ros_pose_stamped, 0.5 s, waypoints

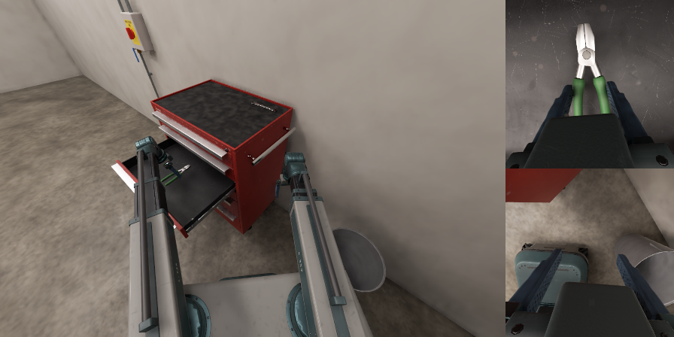R 510 -217 708, 1 -1 -100, 0 -100 1, 80. L 701 357 714, 17 -17 -97, -71 -71 0, 49. Camera 42 -7 1408, 69 -6 -73, -9 -100 0
right_pose: {position: {x: 0.5104, y: -0.2170, z: 0.7078}, orientation: {x: 1.000, y: 0.000, z: 0.003, w: 0.004}}
right_gripper: {position: 0.0800}
left_pose: {position: {x: 0.7006, y: 0.3568, z: 0.7144}, orientation: {x: 0.917, y: -0.380, z: 0.112, w: 0.047}}
left_gripper: {position: 0.0488}

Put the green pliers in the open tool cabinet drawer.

right_pose: {position: {x: 0.5098, y: -0.2174, z: 0.6979}, orientation: {x: 1.000, y: 0.000, z: 0.003, w: 0.004}}
left_pose: {position: {x: 0.7011, y: 0.3568, z: 0.7053}, orientation: {x: 0.917, y: -0.380, z: 0.113, w: 0.048}}
left_gripper: {position: 0.0388}
